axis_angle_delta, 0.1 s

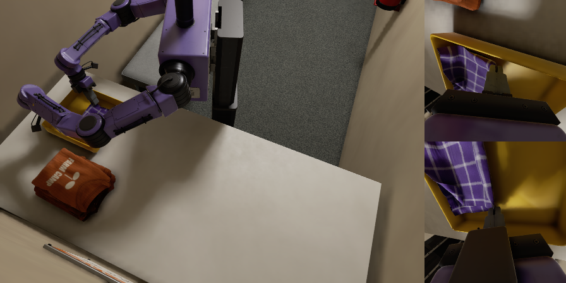R 472 96 41, -27 26 -93, 86 -36 -35, 3. L 532 243 39, -36 6 -93, 86 -36 -36, 3. Base. Camera -59 867 1093, 0 -49 -87, -100 -3 2

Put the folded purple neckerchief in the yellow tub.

right position: 1.5 -0.6 -0.7; rotation: 0.51 0.85 -0.15 0.4; gripper: 0.0
left position: 1.5 -0.6 -0.6; rotation: 0.72 0.69 0.07 0.5; gripper: 0.5
base: 0.0 0.0 0.0
